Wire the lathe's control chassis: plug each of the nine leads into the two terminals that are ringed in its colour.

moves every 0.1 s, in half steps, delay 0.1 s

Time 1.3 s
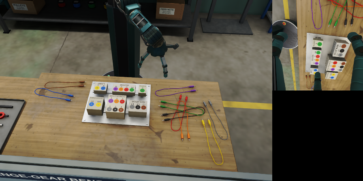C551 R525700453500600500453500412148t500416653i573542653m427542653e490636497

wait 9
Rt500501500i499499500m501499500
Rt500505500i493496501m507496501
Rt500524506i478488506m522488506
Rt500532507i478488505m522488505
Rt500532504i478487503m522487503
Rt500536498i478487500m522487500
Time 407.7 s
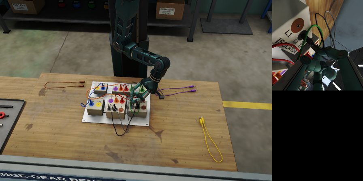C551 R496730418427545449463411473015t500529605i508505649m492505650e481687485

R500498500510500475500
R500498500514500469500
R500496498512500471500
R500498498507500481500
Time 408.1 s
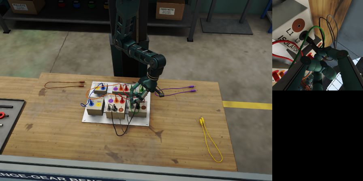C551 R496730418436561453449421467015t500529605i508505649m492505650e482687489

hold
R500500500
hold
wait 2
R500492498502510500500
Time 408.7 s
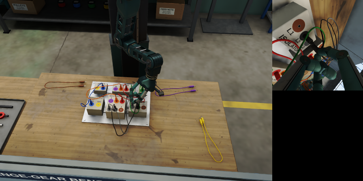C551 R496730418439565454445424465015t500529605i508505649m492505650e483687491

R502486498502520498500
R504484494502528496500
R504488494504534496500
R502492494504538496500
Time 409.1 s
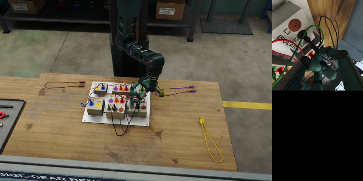C551 R496727417435566463440425472015t500529605i508505649m492505650e486688487

R502496494504538496500
R500500494504538496500
R500504494504538496500
R500508494504534496500
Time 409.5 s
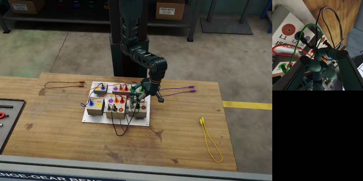C551 R496727417430569483432428487015t500529605i508505649m492505650e492689479

R500510496504528496500
R500508498502522498500
R498504498502516500500
hold
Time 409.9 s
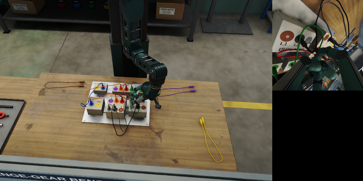C551 R496728416430571500429430500015t500529605i508505649m492505650e496690474

R500500500
hold
hold
hold
R500506500498500506500
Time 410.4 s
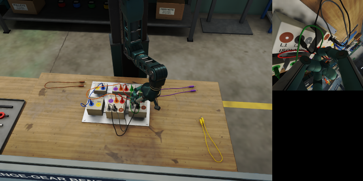C551 R496729416430571503429430502015t500529605i508505649m492505650e496690473

R500512502499500514500
R500512502
R500510500500500504500
R500508500
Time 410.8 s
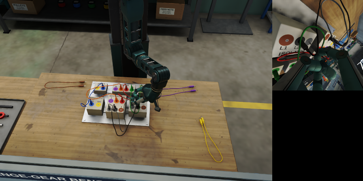C551 R496730416425567503433425503015t500529605i508505649m492505650e496690473

R500510500
R500510500
R500508500
R500506500
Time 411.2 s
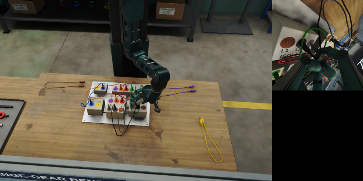C551 R496732416425566503434425503016t500529605i509505649m492505650e496690473

hold
hold
hold
hold
hold
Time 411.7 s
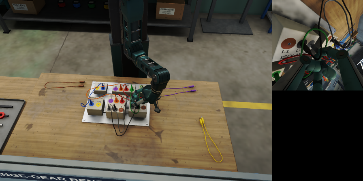C551 R496733416425566503434425503016t500529605i509505649m492505650e496690473

R500508500
R498516500
R498520500
R498522502
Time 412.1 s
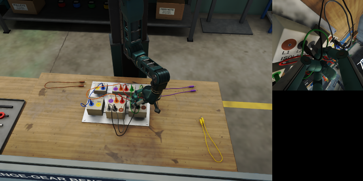C551 R496734416425566503434425503016t500530604i509505649m492505650e496690473

R498520502t500499502
R500514500t500499503
R500506500
R498498500
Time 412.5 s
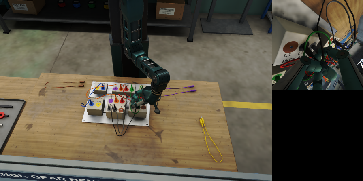C551 R496735416425566502434425503017t500530604i509505649m492505649e496690473

R498498500
R498498502
hold
hold
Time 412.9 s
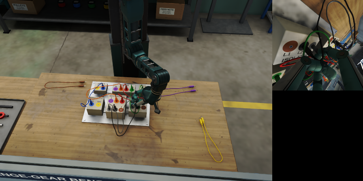C551 R496734416425567503433425503016t500530605i509505649m492505649e496690473

hold
Rt500499500i506504500m493504500
Ri509505499m491505499
Rt500500501i509505499m491505499
Rt500500502i507504500m494504500
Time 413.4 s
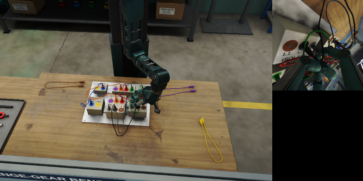C551 R496734416425567503434425503021t500529604i512507648m488507649e496690473

Ri501500503m499500503
Ri497498503m502499503
Rm503498503
Ri497498502
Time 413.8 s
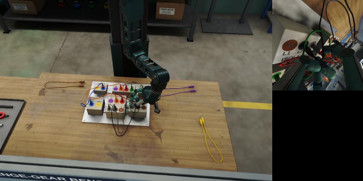C551 R496734417425567503433425503029t500530606i517510651m484509651e496690473

hold
hold
R512490499
R524478498496500502500
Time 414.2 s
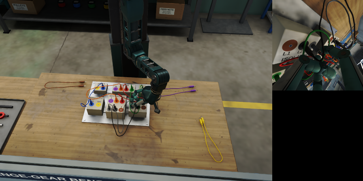C551 R496734417425567503433425503025t500529606i514508653m486508652e496690473

R536464504484498507500
R543450513473498510500
R536442530463498509500
R521440545456498503500
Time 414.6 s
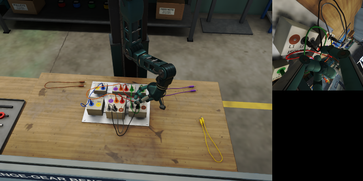C551 R503727417423563495436423510025t500529606i514508653m486508652e496690473

R508444554458500497500
R500448554465502492500
R499458542479502493500
R500470530492500497500
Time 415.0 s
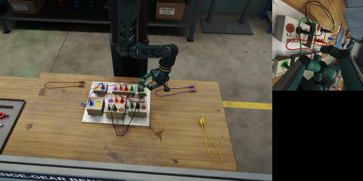C551 R506715427424561477435431531024t500529606i514508653m486508652e485689479

R501486514
R500496504
hold
hold
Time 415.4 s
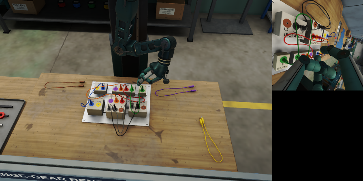C551 R506711431425561474434433534025t500529606i514508653m486508652e482688479

R500500500 B500500497
B499500488
B498500473
B496500459
